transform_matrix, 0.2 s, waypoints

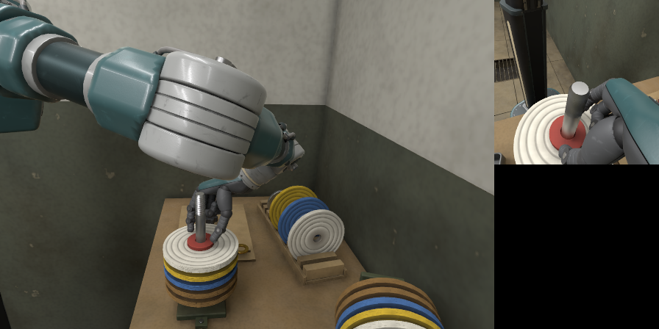R 342 -211 175, -40 -19 -90, -43 90 0, 29, tips 15 18 124, 15 79 126, 7 45 64, -11 42 58, -22 41 52. Base. Camera 135 -717 527, 48 80 -36, 86 -50 4
matrix: -0.810 -0.428 -0.402 0.342 -0.383 0.904 -0.190 -0.211 0.445 0.000 -0.896 0.175; gripper: 0.029; thumb: 0.015 0.018 0.124; index: 0.015 0.079 0.126; middle: 0.007 0.045 0.064; ring: -0.011 0.042 0.058; little: -0.022 0.041 0.052
base: 0.000 0.000 0.000

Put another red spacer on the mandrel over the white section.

matrix: -0.810 -0.428 -0.401 0.356 -0.384 0.904 -0.190 -0.204 0.444 0.000 -0.896 0.193; gripper: 0.036; thumb: 0.015 0.013 0.124; index: 0.015 0.082 0.125; middle: 0.007 0.044 0.070; ring: -0.010 0.041 0.061; little: -0.022 0.040 0.054
